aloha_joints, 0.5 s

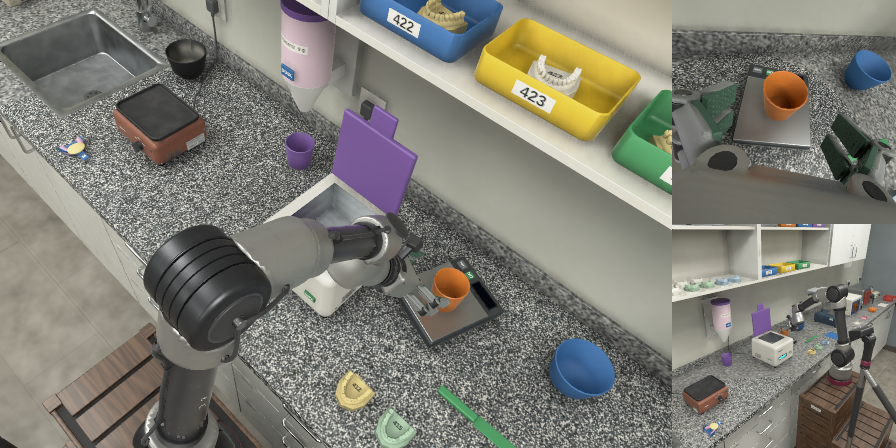R joints 4 8 119 106 -19 89, 809 -178 154, 67 -36 -65, -47 -88 0, 112. Camera 216 -355 1073, 49 36 -80, 68 -73 9
[0.070, 0.142, 2.083, 1.849, -0.334, 1.559, 1.00]

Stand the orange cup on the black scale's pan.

[0.067, 0.045, 2.125, 2.009, -0.355, 1.392, 1.00]
